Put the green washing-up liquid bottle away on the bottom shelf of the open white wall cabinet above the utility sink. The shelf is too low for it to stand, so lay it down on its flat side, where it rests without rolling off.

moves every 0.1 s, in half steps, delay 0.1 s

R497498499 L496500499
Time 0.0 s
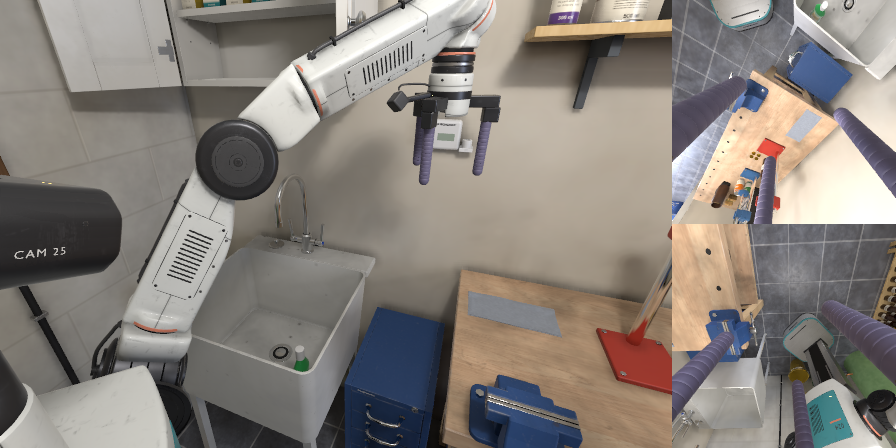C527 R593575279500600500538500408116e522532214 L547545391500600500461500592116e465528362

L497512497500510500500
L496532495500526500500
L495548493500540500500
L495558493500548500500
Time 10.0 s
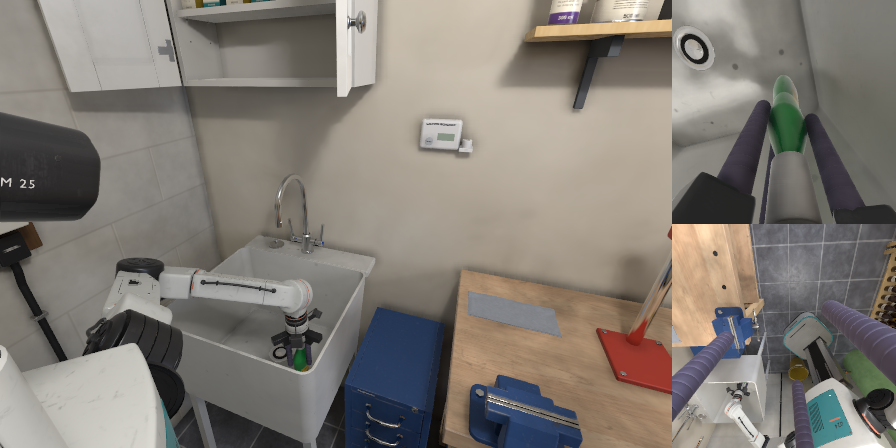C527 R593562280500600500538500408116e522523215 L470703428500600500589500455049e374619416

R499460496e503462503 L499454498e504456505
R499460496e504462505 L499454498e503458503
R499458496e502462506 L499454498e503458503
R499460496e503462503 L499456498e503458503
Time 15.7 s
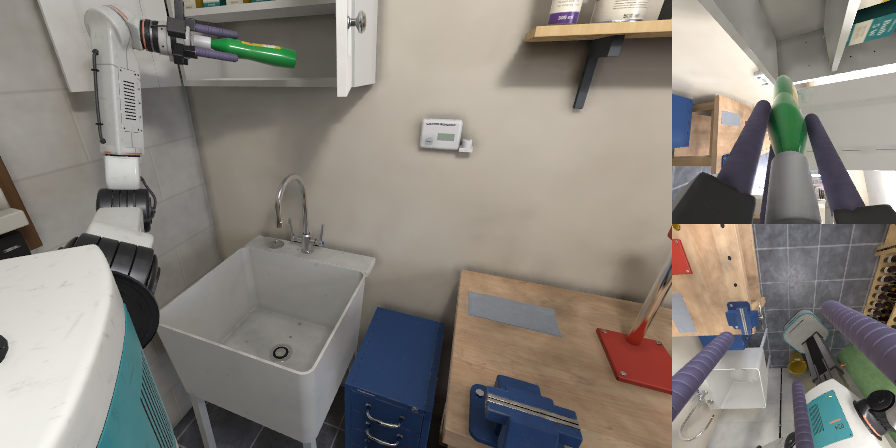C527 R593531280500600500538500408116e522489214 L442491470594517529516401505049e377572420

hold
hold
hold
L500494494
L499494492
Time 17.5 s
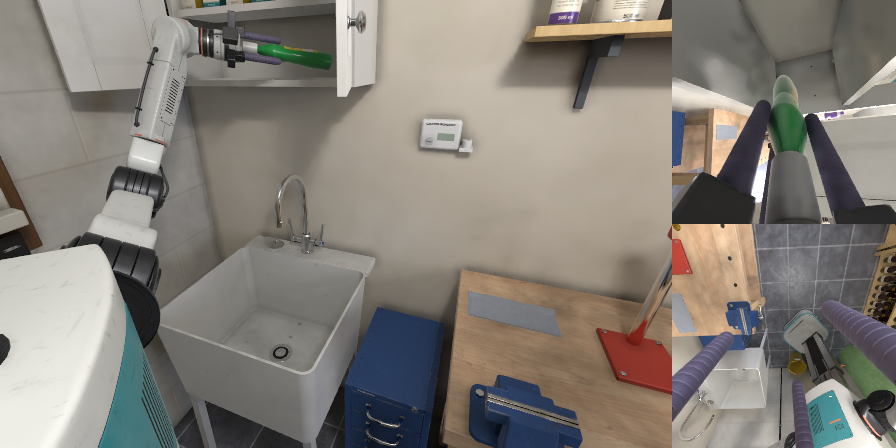C527 R593531280500600500538500408116e522489214 L465493497594516529515401505049e385562424

L525508529501498497500
L514510516
L507510508
L506512504500500500510
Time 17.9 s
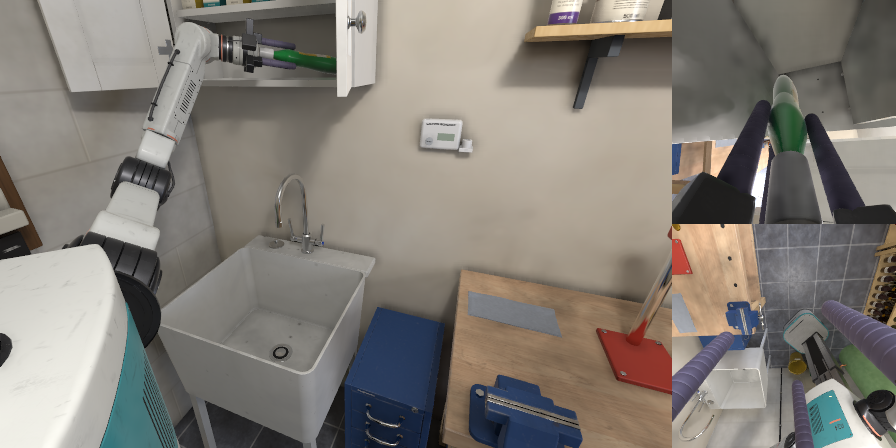C527 R593531280500600500538500408116e522489214 L473496505594516530515401505049e388558425

L504506501500500500505
hold
hold
L499496496502500499508
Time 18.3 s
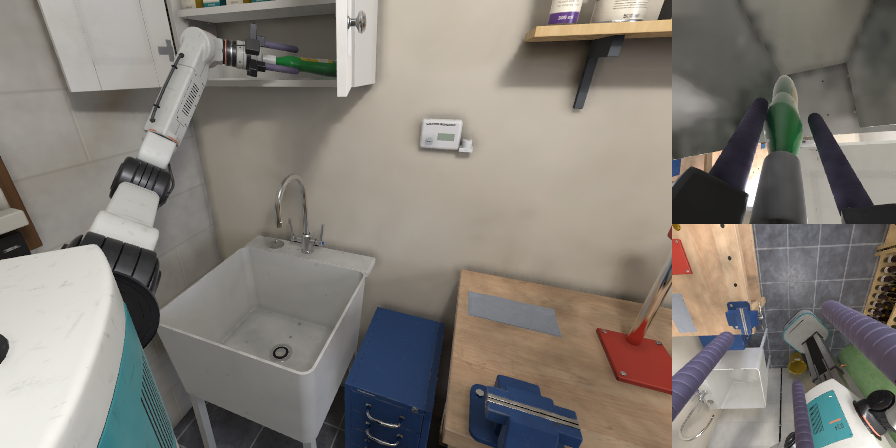C527 R593531280500600500538500408116e522489214 L474498507594516530515401505055e388559425

hold
hold
L498496494
L498496494500500500509
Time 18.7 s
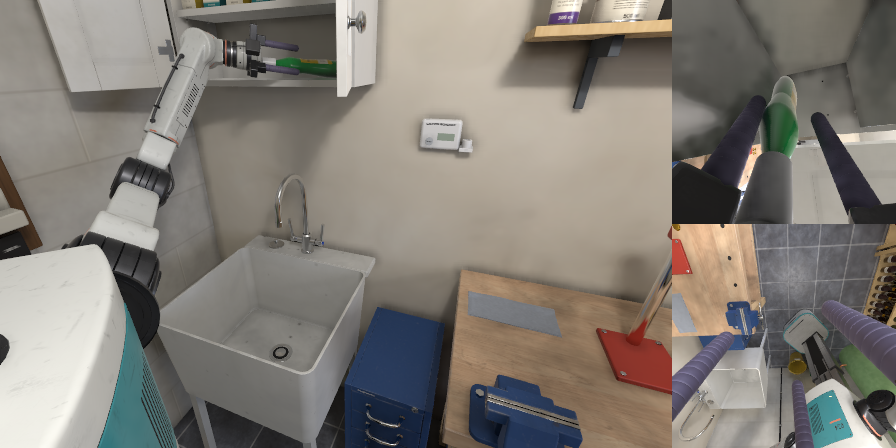C527 R593531280500600500538500408116e522489214 L474498507594516530515401504063e387559425

hold
L498498494500500500509
hold
L497498497500500500506
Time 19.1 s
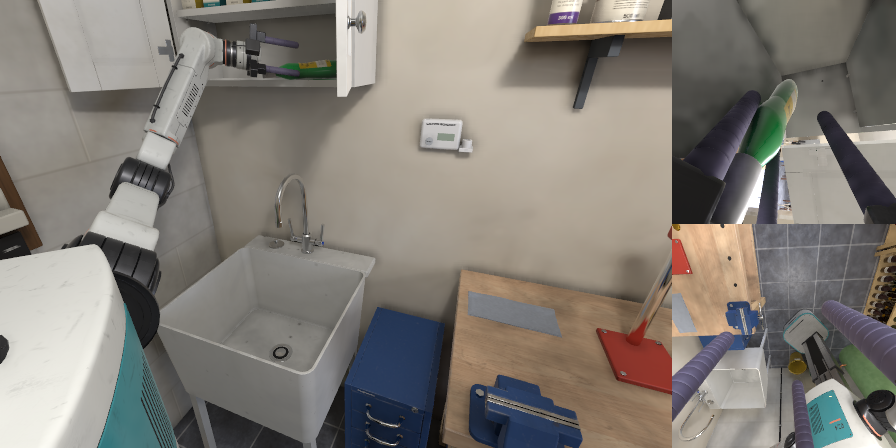C527 R593531280500600500538500408116e522489214 L474498507594516530515401505082e387559425

hold
hold
hold
L476496492500498500500
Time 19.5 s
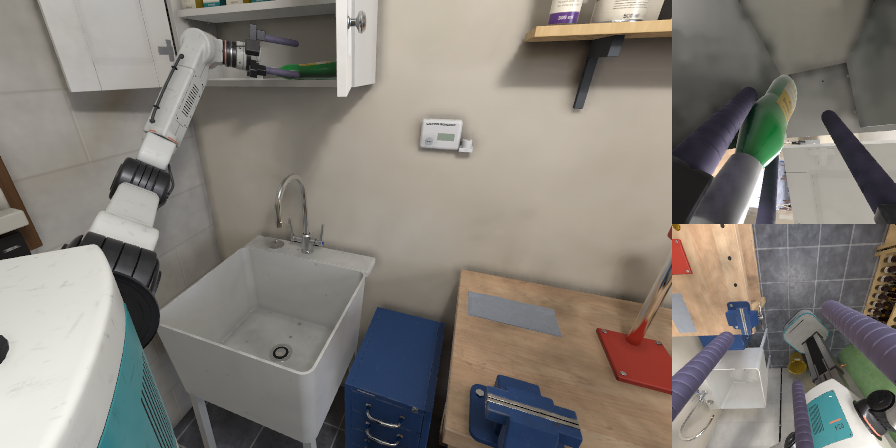C527 R593531280500600500538500408116e522489214 L474499507594516530515401505088e387559425

L450494486500494500500
L431494484501492502500
L427492486499492503500
L439494501497490503500
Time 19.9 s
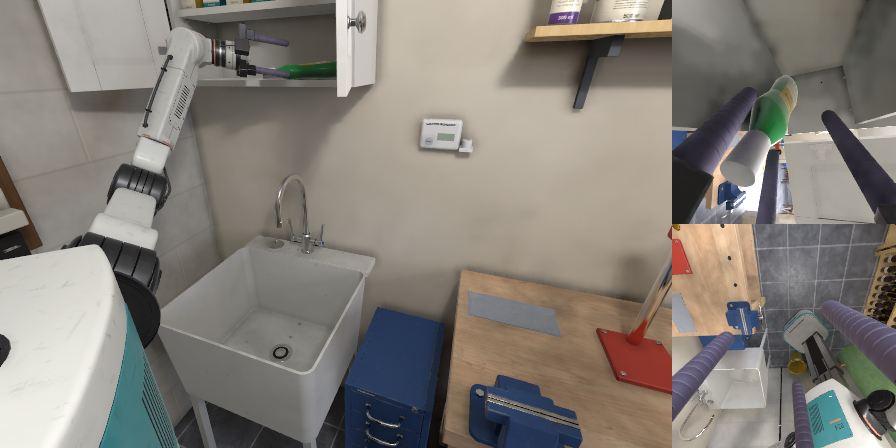C527 R593531280500600500538500408116e522489214 L462498505593516534515401505088e384564423

L455496518498490505500
L471498532499486504500
L480496539501484502500
L480496539501484502500
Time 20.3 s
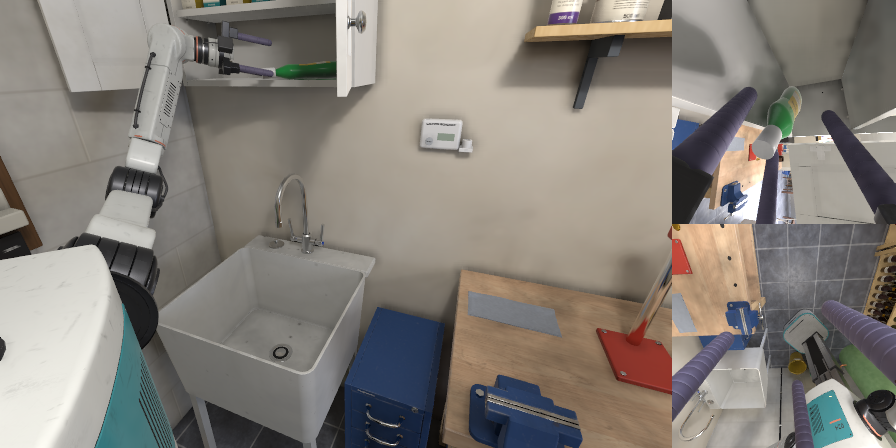C527 R593531280500600500538500408116e522489214 L454498509589519541517402508088e384563423

L479496537499482503500
L484496538500482500500
L487496536500482500500
L491498533501484502500
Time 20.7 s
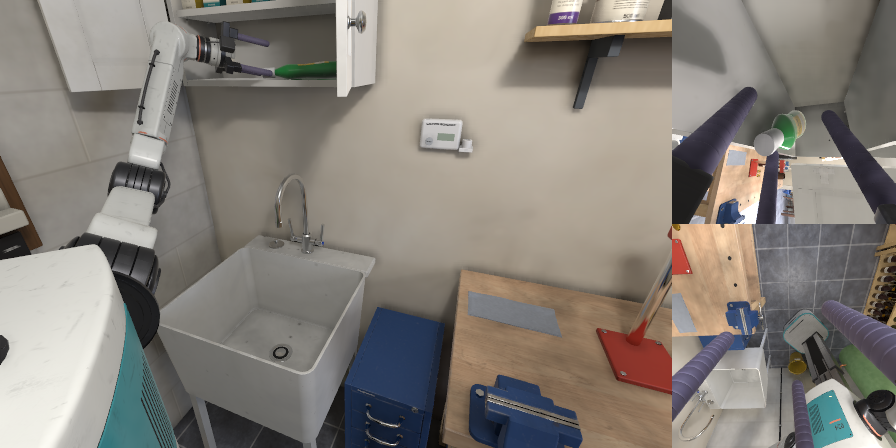C527 R593531280500600500538500408116e522489214 L450498519583520552517402511088e385560424

L495498527501486502500
L497498516500490500500
hold
hold
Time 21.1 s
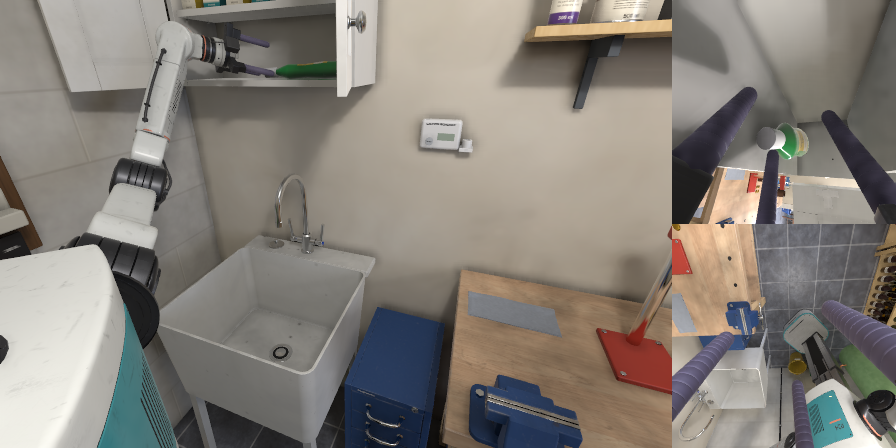C527 R593531280500600500538500408116e522489214 L449498525578521559517402513088e387559424

L496496495
hold
hold
L483492483
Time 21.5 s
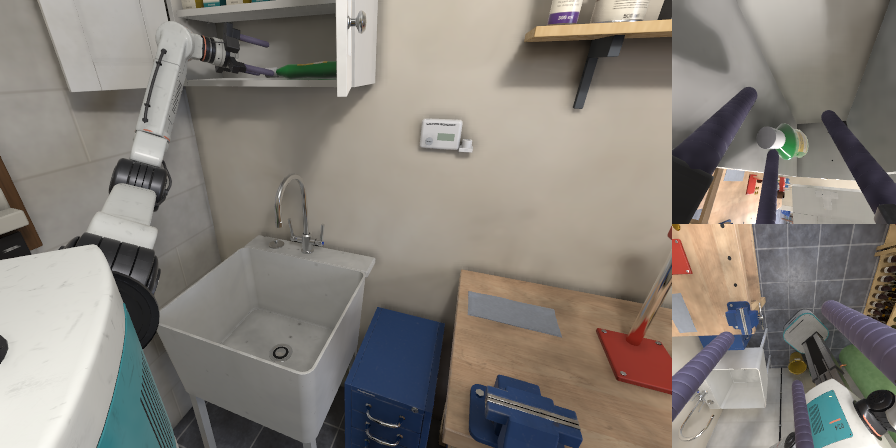C527 R593531280500600500538500408116e522489214 L449498525577521560516402513088e387559424

L463488468
L444482456
L432476446
L425476439
